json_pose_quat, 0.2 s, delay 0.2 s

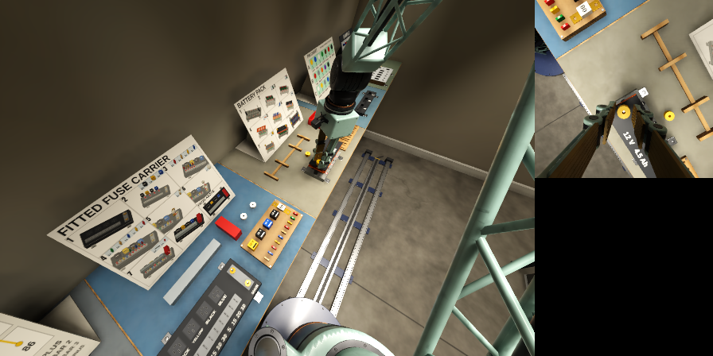R 588 358 962, 0 0 -100, 63 78 0, 35. Base. Camera 41 252 1513, 50 34 -80, 57 -82 0
{"arm": {"position": [0.588, 0.358, 0.962], "rotation": [0.001, 0.333, 0.943, 0.000], "gripper": 0.035}, "base": [0.000, 0.000, 0.000]}

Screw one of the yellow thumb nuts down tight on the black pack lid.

{"arm": {"rotation": [0.001, 0.372, 0.928, 0.000], "gripper": 0.014}}
